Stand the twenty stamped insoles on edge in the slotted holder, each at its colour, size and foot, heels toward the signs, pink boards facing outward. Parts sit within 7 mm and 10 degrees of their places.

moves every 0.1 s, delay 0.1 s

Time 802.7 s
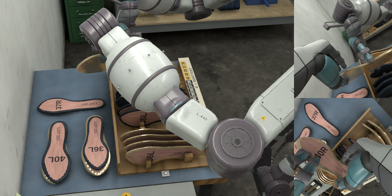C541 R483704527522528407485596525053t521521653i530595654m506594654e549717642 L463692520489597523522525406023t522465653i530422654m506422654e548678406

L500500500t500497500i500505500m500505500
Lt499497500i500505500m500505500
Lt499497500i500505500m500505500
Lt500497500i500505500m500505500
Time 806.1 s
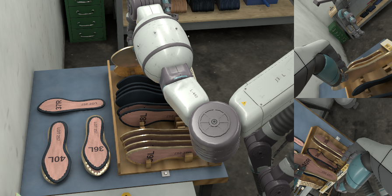C541 R515703586513525404488596524069t521513653i530603654m506602654e605705683 L489702547484599502514505401003t521457653i529435655m506434654e538677418

hold
hold
hold
R501499499
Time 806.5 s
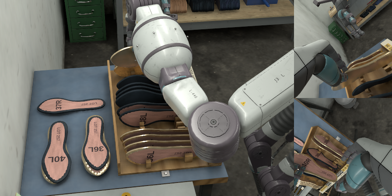C541 R514703586513525404488596524069t521513653i530603654m506602654e604705683 L489702547485599502514505401003t521457653i529435655m506434654e538677418

hold
hold
hold
Rt500503500i500498500m500499500 L503509502500500503500
Rt500507500i500495500m500495500 L506519503501500505500
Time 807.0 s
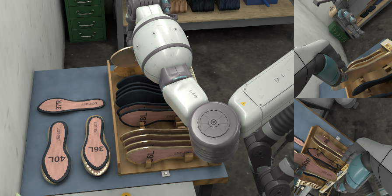C541 R514703585513525404488596524069t521513653i530603654m506602654e604705683 L489702547485599503514505401003t521457653i529435655m506434654e538677418

Rt500510500i500492500m500492500 L506528503501500504500
Rt500511500i500490500m500490500 L502528501
Rt500510500i500489500m500489500 L500525500
Rt500501500i500499500m500499500 L499519500
